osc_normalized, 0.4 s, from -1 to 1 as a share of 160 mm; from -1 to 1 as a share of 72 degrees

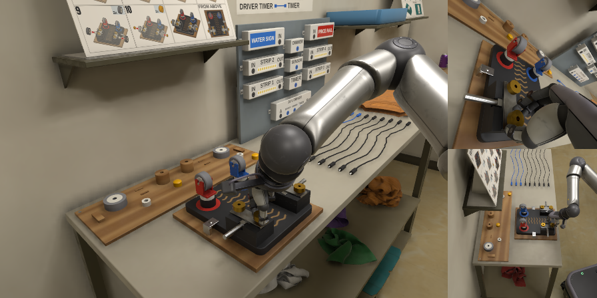R 398 -204 76, -1 1 -100, 54 -84 -1, 19, tips 13 22 104, 20 53 105, 5 54 105, -8 36 47. Base. Camera 247 249 426, 40 -82 -40, -91 -42 -5

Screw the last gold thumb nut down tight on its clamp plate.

[0.002, 0.002, 0.000, -0.002, -0.002, -0.028, 0.91, 0.000, 0.000, 0.000, 0.000, 0.000, 0.000, 0.000, 0.000, 0.000, 0.000, 0.000, 0.000, 0.000, 0.000, 0.000]
